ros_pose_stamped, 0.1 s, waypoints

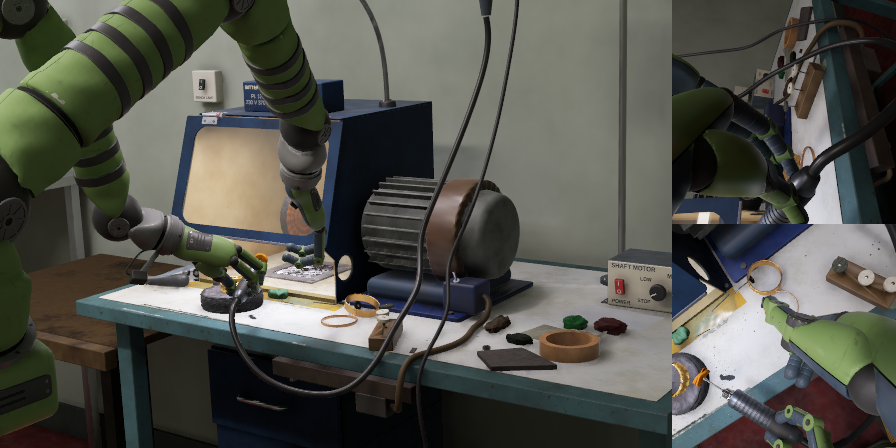R 739 -50 173, -8 81 -58, 54 -46 -71, 0, tips 73 112 91, 22 80 122, 5 84 130. L 712 -9 91, 70 13 -70, -33 93 -17, 21, tips 15 -23 147, 23 -60 145, 7 -58 144. Camera -623 -1242 565, 78 60 -20, 60 -80 -4
right_pose: {position: {x: 0.7389, y: -0.0503, z: 0.1725}, orientation: {x: -0.849, y: -0.267, z: -0.096, w: 0.446}}
right_gripper: {position: 0.0000}
right_thumb: {thumb_x: 0.0732, thumb_y: 0.1122, thumb_z: 0.0911}
right_index: {index_x: 0.0224, index_y: 0.0799, index_z: 0.1217}
right_middle: {middle_x: 0.0050, middle_y: 0.0837, middle_z: 0.1296}
left_pose: {position: {x: 0.7119, y: -0.0088, z: 0.0914}, orientation: {x: -0.190, y: 0.902, z: -0.011, w: 0.387}}
left_gripper: {position: 0.0210}
left_thumb: {thumb_x: 0.0146, thumb_y: -0.0229, thumb_z: 0.1465}
left_index: {index_x: 0.0233, index_y: -0.0595, index_z: 0.1446}
left_middle: {middle_x: 0.0065, middle_y: -0.0582, middle_z: 0.1436}

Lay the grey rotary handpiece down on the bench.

right_pose: {position: {x: 0.7009, y: -0.1225, z: 0.2117}, orientation: {x: -0.851, y: -0.269, z: -0.092, w: 0.442}}
right_thumb: {thumb_x: 0.0734, thumb_y: 0.1120, thumb_z: 0.0912}
right_index: {index_x: 0.0224, index_y: 0.0801, index_z: 0.1218}
right_middle: {middle_x: 0.0050, middle_y: 0.0831, middle_z: 0.1298}
left_pose: {position: {x: 0.7624, y: 0.0033, z: 0.0551}, orientation: {x: -0.155, y: 0.939, z: -0.018, w: 0.305}}
left_gripper: {position: 0.0057}
left_thumb: {thumb_x: 0.0172, thumb_y: -0.0444, thumb_z: 0.1457}
left_index: {index_x: 0.0203, index_y: -0.0414, index_z: 0.1374}
left_middle: {middle_x: 0.0063, middle_y: -0.0526, middle_z: 0.1414}
